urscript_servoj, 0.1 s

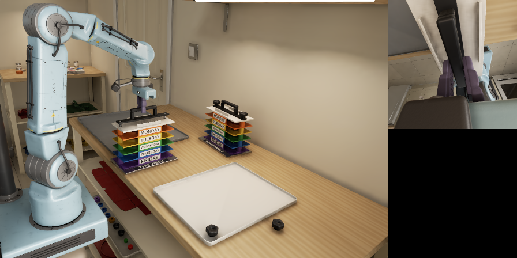R joints -27 0 -14 115 -22 78 -10, 395 79 215, -1 -1 -100, 3 -100 1, 15. Torso joints 469. Base. Camera -85 -870 546, 57 74 -36, 80 -59 6
servoj([-0.4793, -0.0077, -0.2432, 2.0042, -0.3909, 1.3614, -0.1743])
rq_move(202)
set_torso([0.469])
set_base([0.000, 0.000, 0.0000])

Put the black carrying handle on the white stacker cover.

servoj([-0.4777, -0.0013, -0.2428, 2.0232, -0.3783, 1.3292, -0.1647])
rq_move(255)
